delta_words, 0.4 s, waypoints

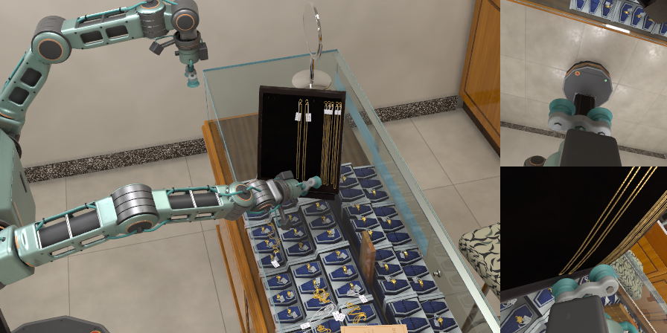R 108 1286 1382, 74 35 57, 58 -77 -26, 40. L -198 1048 1551, 0 100 0, 21 0 -98, 40. Camera 1350, -3 66 75, 100 4 0

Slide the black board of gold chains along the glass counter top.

R left 19 down 1 away 66 tipaway 0 L right 0
